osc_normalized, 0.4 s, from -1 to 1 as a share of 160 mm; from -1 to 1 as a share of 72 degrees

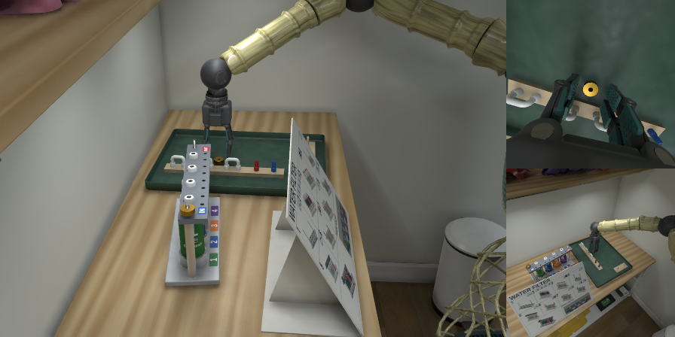R 886 -370 853, 1 1 -100, -100 7 -1, 48. Base. Camera 815 1047 1557, -2 -88 -48, -100 2 0

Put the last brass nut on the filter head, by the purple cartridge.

[0.000, 0.008, -0.066, 0.000, 0.000, 0.000, 0.14, 0.000, 0.000, 0.000]
